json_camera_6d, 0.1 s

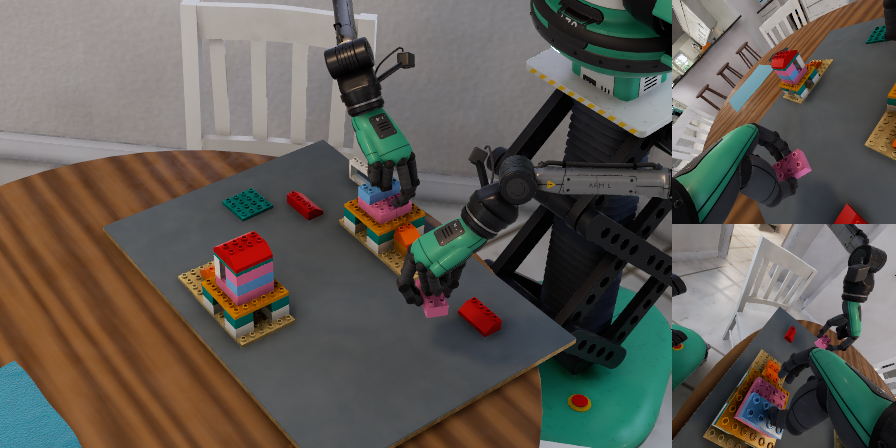R 88 -57 1766, -3 77 63, 58 53 -62, 42, tips 15 18 124, 24 75 125, 6 75 125, -9 40 66, -21 39 60. L 139 99 1589, 0 79 62, 97 -14 18, 27, tips 15 -26 124, 24 -68 125, 6 -68 125, -10 -43 56, -22 -42 51. Base. Camera 1162, 1 -79 -62
{"right": {"position": [0.088, -0.057, 1.766], "rotation": [0.813, -0.348, 0.466, 0.581, 0.528, -0.619], "gripper": 0.042, "thumb": [0.015, 0.018, 0.124], "index": [0.024, 0.075, 0.125], "middle": [0.006, 0.075, 0.125], "ring": [-0.009, 0.040, 0.066], "little": [-0.021, 0.039, 0.060]}, "left": {"position": [0.139, 0.099, 1.589], "rotation": [-0.230, -0.603, 0.764, 0.973, -0.139, 0.183], "gripper": 0.027, "thumb": [0.015, -0.026, 0.124], "index": [0.024, -0.068, 0.125], "middle": [0.006, -0.068, 0.125], "ring": [-0.010, -0.043, 0.056], "little": [-0.022, -0.042, 0.051]}, "base": [0.000, 0.000, 0.000]}

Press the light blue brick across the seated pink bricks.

{"right": {"position": [0.088, -0.056, 1.768], "rotation": [0.813, -0.348, 0.467, 0.582, 0.513, -0.631], "gripper": 0.042, "thumb": [0.014, 0.019, 0.124], "index": [0.024, 0.076, 0.125], "middle": [0.006, 0.076, 0.125], "ring": [-0.010, 0.040, 0.066], "little": [-0.021, 0.039, 0.060]}, "left": {"position": [0.139, 0.097, 1.588], "rotation": [-0.230, -0.603, 0.764, 0.973, -0.138, 0.183], "gripper": 0.012, "thumb": [0.016, -0.039, 0.120], "index": [0.023, -0.060, 0.123], "middle": [0.006, -0.062, 0.123], "ring": [-0.010, -0.043, 0.056], "little": [-0.021, -0.041, 0.051]}, "base": [0.001, 0.000, 0.000]}
